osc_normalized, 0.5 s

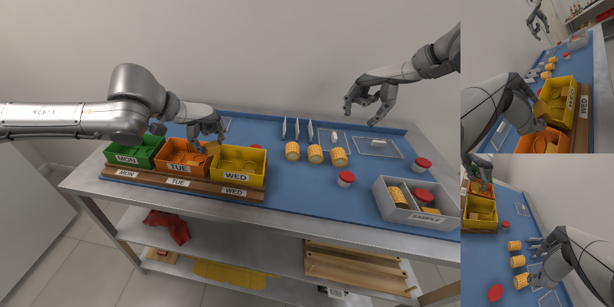R 583 -336 215, 0 0 -100, 82 57 0, 27, tips 14 21 134, 16 81 135, 7 47 80, -11 43 71. L 554 50 143, 9 -15 -98, -50 85 -18, 22, tips 14 -24 134, 16 -74 135, 7 -49 68, -11 -46 61. Base. Head 0 42. Camera 139 -1 487, 74 0 -67, 0 -100 0

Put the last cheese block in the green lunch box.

[-0.001, 0.002, 0.001, 0.000, 0.000, 0.000, 0.48, 0.000, 0.000, 0.000, 0.000, 0.000, 0.000, 0.000, 0.000, 0.000, 0.000, 0.000, 0.000, 0.118, 0.663, 0.032, 0.000, -0.002, -0.545, 0.87, -0.009, -0.006, 0.000, 0.000, 0.000, 0.000, 0.000, 0.000, 0.000, 0.000, 0.000, 0.000, 0.000, 0.000, 0.000, 0.000, 0.000]
